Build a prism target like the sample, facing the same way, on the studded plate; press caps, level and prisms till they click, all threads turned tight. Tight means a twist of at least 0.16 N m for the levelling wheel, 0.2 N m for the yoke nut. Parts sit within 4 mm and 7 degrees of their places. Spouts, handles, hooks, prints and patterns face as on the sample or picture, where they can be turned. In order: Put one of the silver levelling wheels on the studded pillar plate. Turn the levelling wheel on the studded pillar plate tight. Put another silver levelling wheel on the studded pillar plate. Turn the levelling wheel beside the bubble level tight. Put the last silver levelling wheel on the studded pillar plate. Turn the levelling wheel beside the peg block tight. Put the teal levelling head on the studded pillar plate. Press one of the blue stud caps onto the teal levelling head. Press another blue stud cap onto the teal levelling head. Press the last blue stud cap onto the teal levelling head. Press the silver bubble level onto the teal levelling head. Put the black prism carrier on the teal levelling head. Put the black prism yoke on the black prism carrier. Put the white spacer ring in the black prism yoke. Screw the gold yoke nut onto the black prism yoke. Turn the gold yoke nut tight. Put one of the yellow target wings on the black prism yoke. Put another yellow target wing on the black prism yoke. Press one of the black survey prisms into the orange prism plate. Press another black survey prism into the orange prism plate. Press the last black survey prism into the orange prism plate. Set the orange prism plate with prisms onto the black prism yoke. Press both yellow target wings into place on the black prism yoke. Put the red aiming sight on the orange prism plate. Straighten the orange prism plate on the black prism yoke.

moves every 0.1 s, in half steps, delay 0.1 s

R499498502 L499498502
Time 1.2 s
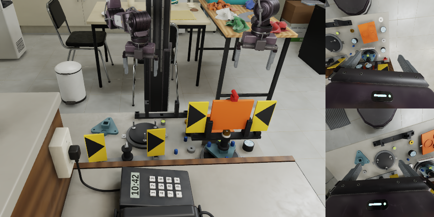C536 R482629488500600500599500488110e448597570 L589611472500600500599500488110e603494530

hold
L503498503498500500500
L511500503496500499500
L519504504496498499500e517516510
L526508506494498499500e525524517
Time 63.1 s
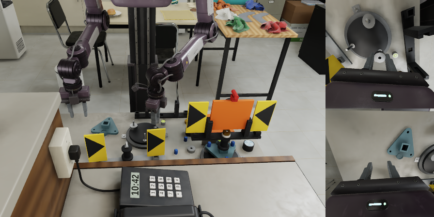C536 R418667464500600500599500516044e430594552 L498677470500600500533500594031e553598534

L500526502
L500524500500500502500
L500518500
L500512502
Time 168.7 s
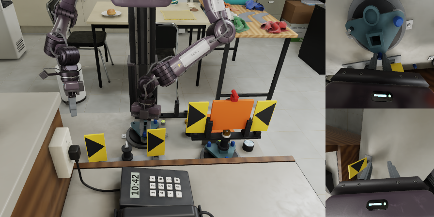C536 R420652447502594466461532586044e395589548 L487678448494596474598500480014e561588499

hold
hold
L501496504500500500512
hold
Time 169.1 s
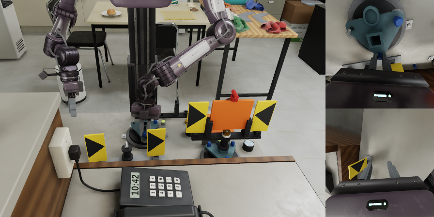C536 R419652447502594466461532586044e395589549 L487678448494597474598500480014e561588499

hold
hold
hold
hold
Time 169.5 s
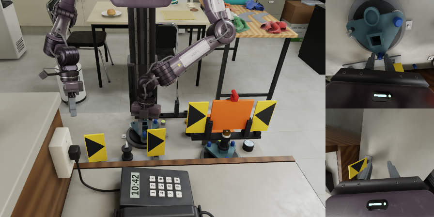C536 R419652447502594466461532586044e395589549 L487677449495597475598500480026e561588499

hold
hold
hold
hold
L500474502500500500504
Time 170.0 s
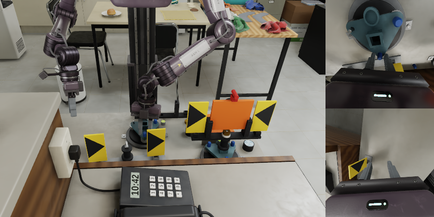C536 R419652447502594466461532586044e395589549 L487678449495597475598500480026e561588499

L500444502500502500500e511496502
L500420502500510498500e513494501
L504406501500522498500e511496502
L510414500498542500500
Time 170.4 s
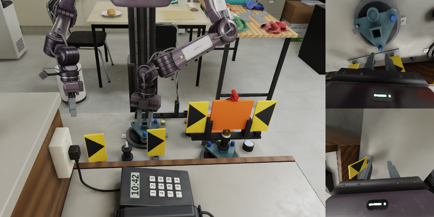C536 R419652447502594466461532586044e395588549 L487664449494597475597500474030e563587500

L517430496495560503500
L529450491492568508500
L540470488490570511500
L544490487486568512500
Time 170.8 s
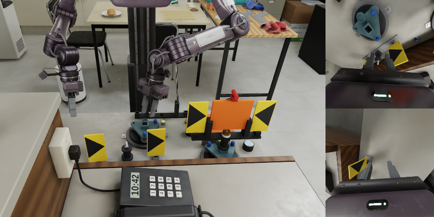C536 R419652447502594466461532586044e395588549 L492650447478595476575501434030e573581499

L544504487482566513500
L542514488478566510500
L540520488472564505500
L536524487465560500500
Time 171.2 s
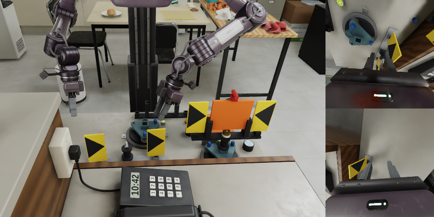C536 R420652447502594466461532586044e395588549 L501652444460589479533493406030e587572502

L534526488457556494500
L531526492454552487500
L529526493452546481500
L527528493451544475500
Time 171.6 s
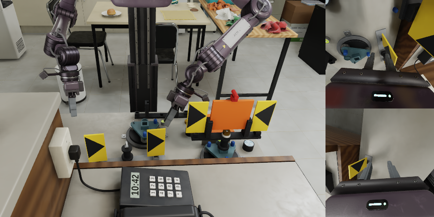C536 R420652447502594466461532586044e395588549 L509658441455584469491461408030e593568506

L527528493451540469500
L525526492452536462500
L523526492453534458500
L523526494456534455500e488510493
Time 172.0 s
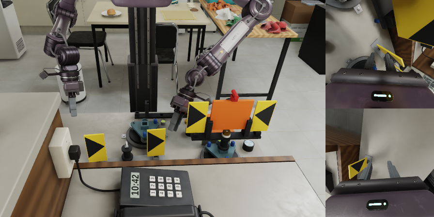C536 R420652447502594466461532586044e395588549 L515664439465580451454439435030e594568509

L523526494458530453500e483516488
L522528490459528450500
L521530493461526448500
L523530492462524445500
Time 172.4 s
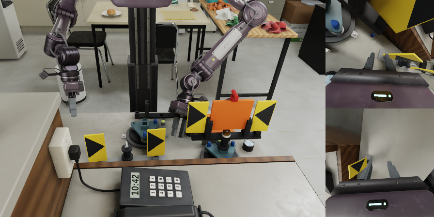C536 R420652447502594466461532586044e395589549 L520671437480572433420448469030e591571507

L523534494463522443500
L523538494466522444500
L521538495471520447500
L517532494477516458500
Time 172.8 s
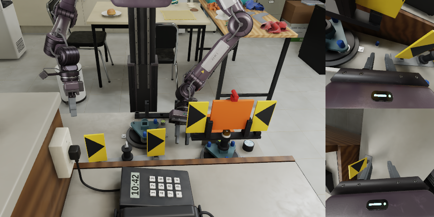C536 R420652447502594466461532586044e395589548 L525679436494558419402482494030e580580504

L510524498483512473500
L504514501491506488500
hold
hold
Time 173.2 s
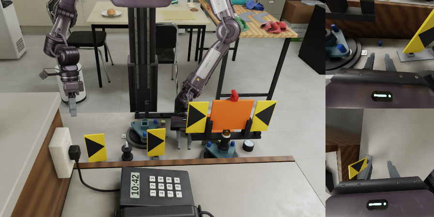C536 R420652447502594466461532586044e395589548 L527684435498550413400500503030e570586504

hold
L500500482
L499504463
L499506453
L500510451501500498500
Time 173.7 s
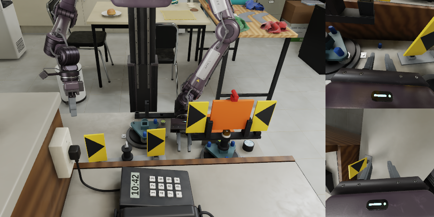C536 R420652447502594466461532586044e395589548 L527684431498550413400500502030e568587503

L498510451
L499510455500500500500
L499508463
L500506473
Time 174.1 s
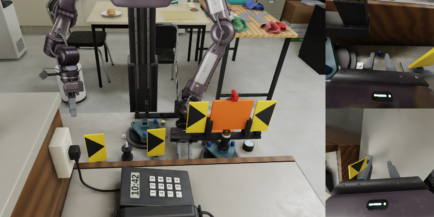C536 R420652447502594466461532586044e395589549 L527687419498550413400500502030e563587500

L501504487
hold
L500498502
hold
